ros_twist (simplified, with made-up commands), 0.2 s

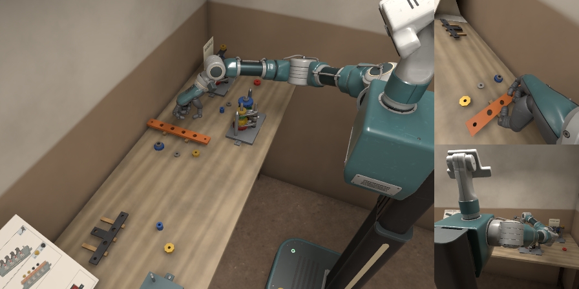R 655 -101 96, -10 19 -98, 87 50 0, 15, tips 17 26 107, 17 69 108, 6 44 74, -10 41 65, -21 39 59. Base. Camera 205 663 924, 27 -62 -74, -92 -40 0

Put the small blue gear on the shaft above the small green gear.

twist: {linear: {x: 0.178, y: 0.180, z: -0.070}, angular: {x: 0.00, y: -0.02, z: -0.39}}
gripper: {position: 0.015}
thumb: {thumb_x: 0.000, thumb_y: 0.000, thumb_z: 0.000}
index: {index_x: 0.000, index_y: 0.000, index_z: 0.000}
middle: {middle_x: 0.000, middle_y: 0.000, middle_z: 0.000}
ring: {ring_x: 0.000, ring_y: 0.000, ring_z: 0.000}
little: {little_x: 0.000, little_y: 0.000, little_z: 0.000}
cmd_vel: {linear: {x: 0.000, y: 0.000}, angular: {z: 0.00}}
